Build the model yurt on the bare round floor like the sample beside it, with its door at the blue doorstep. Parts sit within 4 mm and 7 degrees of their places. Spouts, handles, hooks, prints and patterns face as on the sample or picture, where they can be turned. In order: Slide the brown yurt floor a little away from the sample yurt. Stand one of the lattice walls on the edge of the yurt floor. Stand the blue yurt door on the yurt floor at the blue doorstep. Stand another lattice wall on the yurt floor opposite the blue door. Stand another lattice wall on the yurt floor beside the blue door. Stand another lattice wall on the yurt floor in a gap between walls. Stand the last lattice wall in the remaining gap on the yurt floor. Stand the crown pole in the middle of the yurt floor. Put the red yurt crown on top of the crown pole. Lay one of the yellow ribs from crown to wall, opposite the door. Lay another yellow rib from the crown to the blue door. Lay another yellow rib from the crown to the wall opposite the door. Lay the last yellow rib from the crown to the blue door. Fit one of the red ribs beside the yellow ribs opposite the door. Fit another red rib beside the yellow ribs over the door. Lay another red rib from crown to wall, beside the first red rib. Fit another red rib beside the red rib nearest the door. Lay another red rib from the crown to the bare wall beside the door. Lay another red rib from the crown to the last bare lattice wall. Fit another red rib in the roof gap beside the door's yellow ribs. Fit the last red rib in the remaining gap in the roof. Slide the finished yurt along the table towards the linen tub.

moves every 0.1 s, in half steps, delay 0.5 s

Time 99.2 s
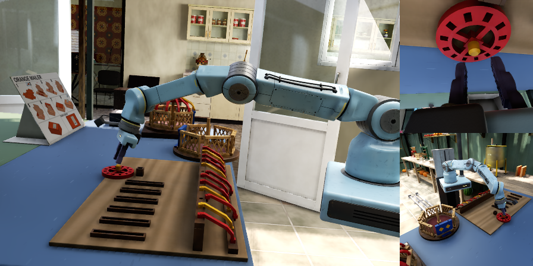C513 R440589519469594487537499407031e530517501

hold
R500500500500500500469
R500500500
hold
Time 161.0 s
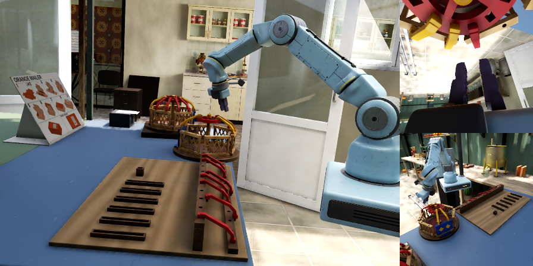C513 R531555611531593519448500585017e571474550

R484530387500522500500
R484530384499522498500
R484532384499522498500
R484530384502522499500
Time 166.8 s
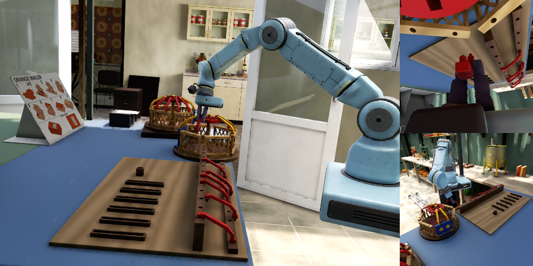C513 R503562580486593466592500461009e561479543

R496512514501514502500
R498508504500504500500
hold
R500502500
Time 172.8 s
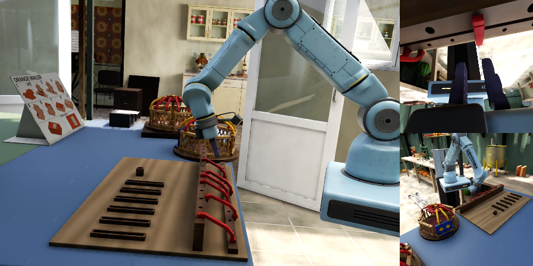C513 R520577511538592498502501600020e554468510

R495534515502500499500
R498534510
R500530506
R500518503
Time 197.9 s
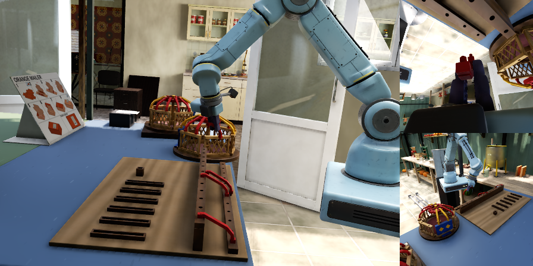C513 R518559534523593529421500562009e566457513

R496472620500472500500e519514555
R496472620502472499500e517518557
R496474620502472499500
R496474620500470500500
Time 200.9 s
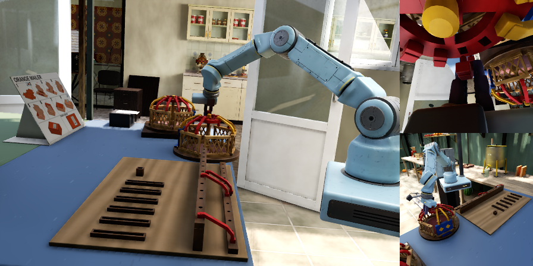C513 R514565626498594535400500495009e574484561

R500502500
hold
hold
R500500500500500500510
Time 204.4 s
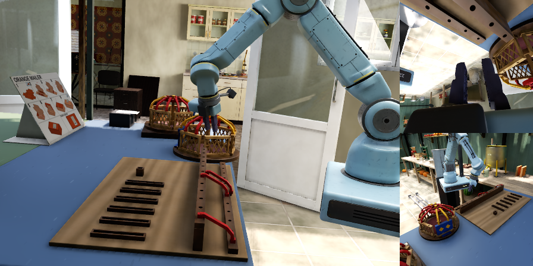C513 R516560525524593527425499566020e565457509

R500514375499528498500
R502514374500528500500
R500514372500528500500
R499514371499528498500
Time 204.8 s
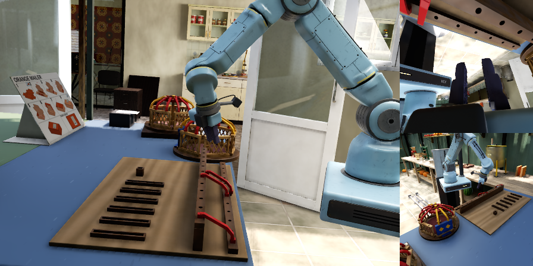C513 R516563497529593522441500581020e560460497

R501516370499528498500
R500514372500528500500
R500514375500528500500
R500514378497528500500
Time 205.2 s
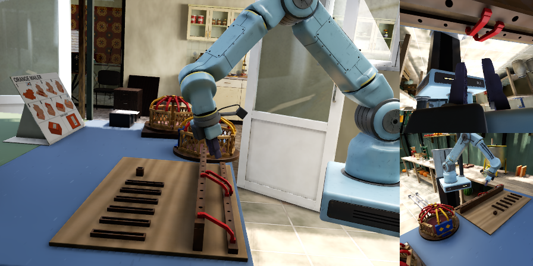C513 R516567469534593516460499591020e556464484

R501516391497524500500
R501516406500520500500
R499520432500514500500
R499522453499510498500
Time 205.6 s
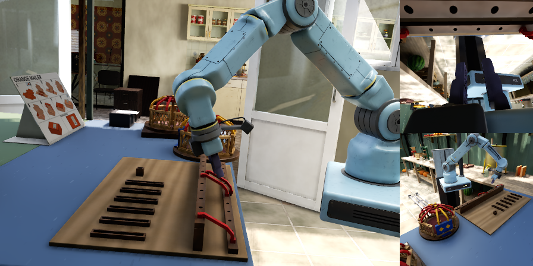C513 R516570441537593508480499598020e552471470

R499518477498506501500
R501510492498502501500
R500504500
hold
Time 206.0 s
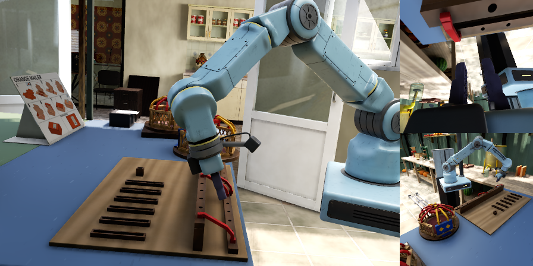C513 R517573417538592501498499600020e551479458

hold
hold
R498510510
R497522518501500502500
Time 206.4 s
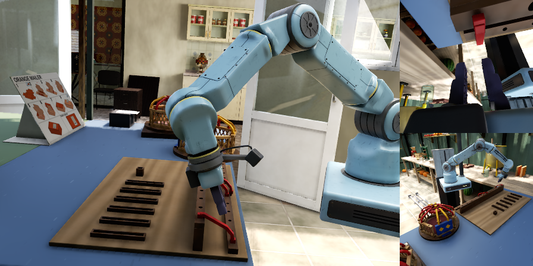C513 R517577410538593499503500600020e550483454

R496530520
R497534515
R498534510
R498530507
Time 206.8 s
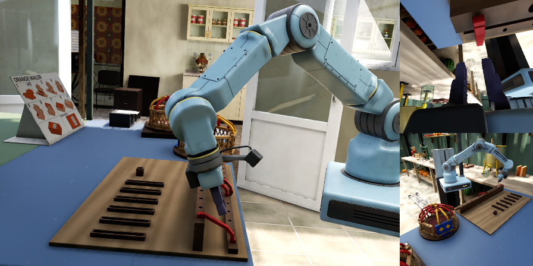C513 R516577411538593499503500600020e550483454

R500518503
R500510503e492508507
R500504500
hold
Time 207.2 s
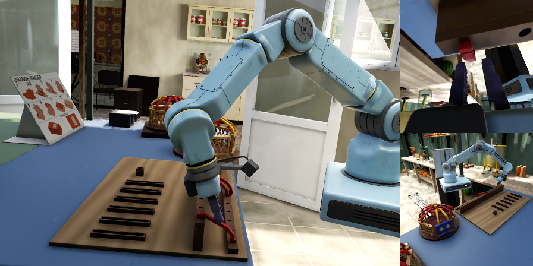C513 R516584415537593499503500600020e548485455

hold
R500500500500500500480
R500500500
hold
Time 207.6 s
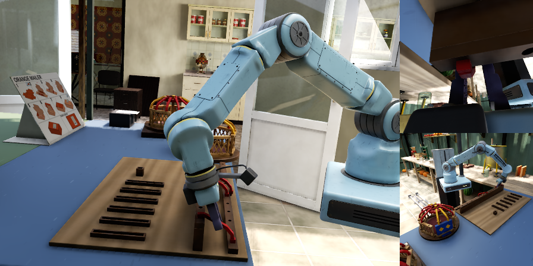C513 R516588415537593499503500600020e546488456

hold
hold
hold
hold
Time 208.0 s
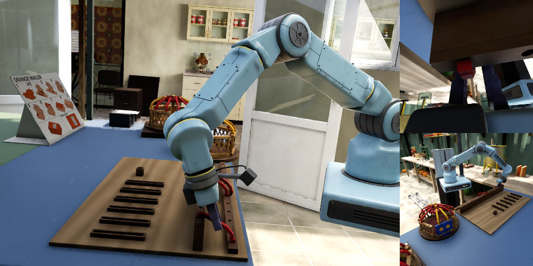C513 R516588415537593499503500600015e546488456

hold
R500484500
R501468504500502500500
R501454528500508500500
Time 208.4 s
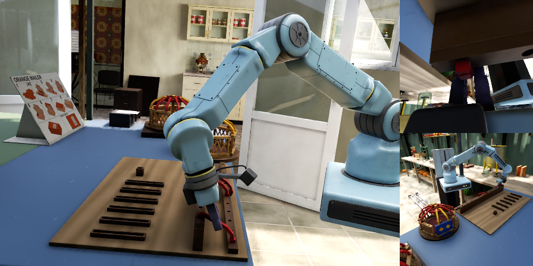C513 R516588415537593499503500600009e546488456

R500450558500514500500
R499458591500522500500
R499472612502528499500
R498480626502530499500
R498484629500530500500
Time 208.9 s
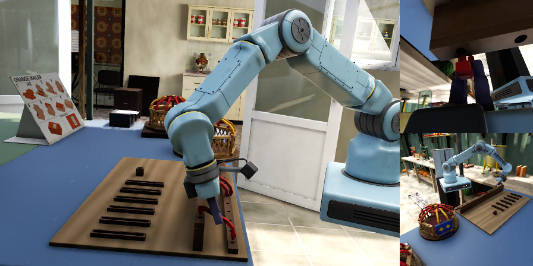C513 R516583416537593499504500600009e547486457

R500484625499530498500
R500486625499530498500
R498486626500530500500
R500486622500530500500
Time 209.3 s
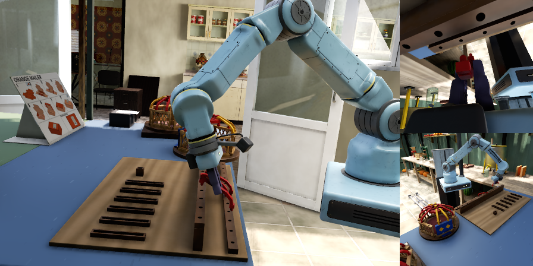C513 R516575437537593493522499598009e550475469

R500486625500532500500
R500486628500532500500
R498486626500530500500
R498486623500530500500
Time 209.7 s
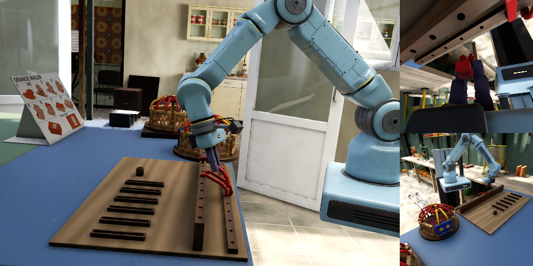C513 R515572465534593483544500590009e553467487

R498486626502530499500
R498484626500530500500
R498486623500530500500
R498486626500532500500
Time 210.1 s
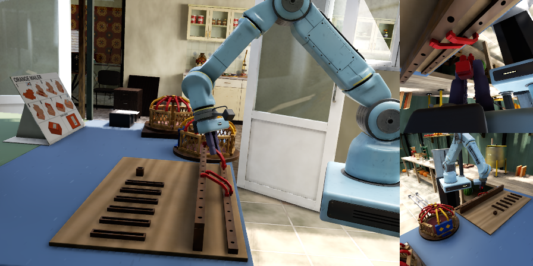C513 R515568492529593476564500577009e558463502

R497486627500532500500
R498486623500530500500
R500486628500530500500
R500486628500530500500
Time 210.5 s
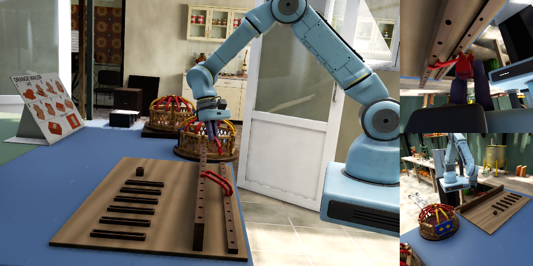C513 R515565519523593470580500560009e561462515

R498486623500530500500
R497488619501530502500
R497492606501526502500
R498496592500522500500
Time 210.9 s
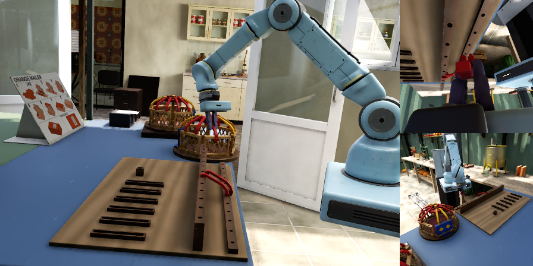C513 R515562547516592465592500540009e563466528

R498504571500518500500
R499512551500514500500
R500512524
R501510507
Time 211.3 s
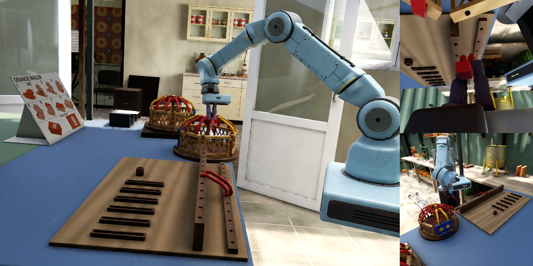C513 R514559574507593463598500518009e565474542

R500506500
hold
hold
hold
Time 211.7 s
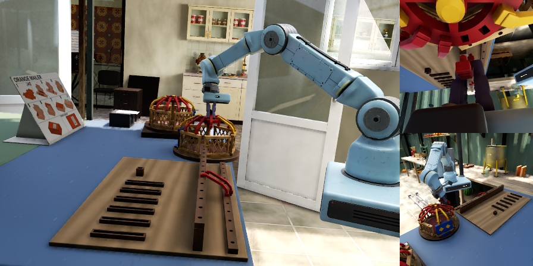C513 R514561588503592462600500506009e565482551

R500502497
R500506494501502502500
R499508493
R502508493503502500500
R502508493
R502508493
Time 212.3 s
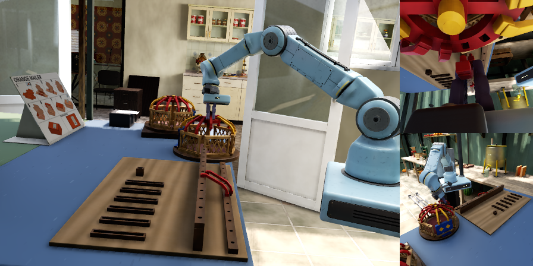C513 R514562588503593462600500506009e564484552

R500508494503502500500
R499510496
R500510497
R500512500
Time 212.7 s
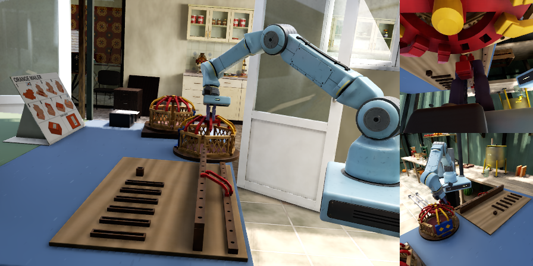C513 R514563587502593463600500505009e564482550

R500512500
R500510500
R500506500
hold
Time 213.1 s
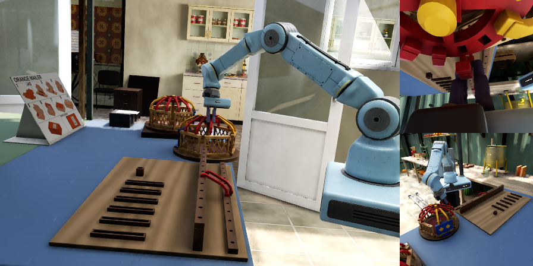C513 R514565585501594465600500504009e564482549

hold
R500502500500500500510
R500500500500500500508
R500500500
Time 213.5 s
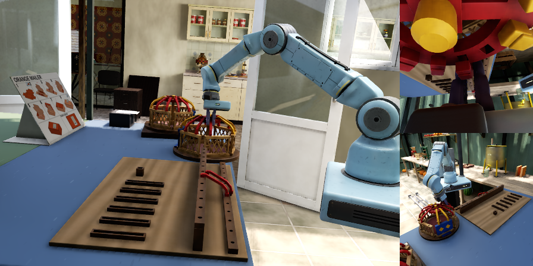C513 R514567585502594465600500504009e564482550

hold
hold
hold
R497492500
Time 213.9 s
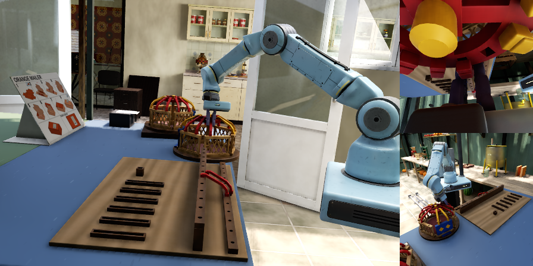C513 R514568585501594465600500504013e564483550

R496482501
R497464500
R500452494500498500500
R502460466500488500500
R505482435499476498500
R507498407499464498500
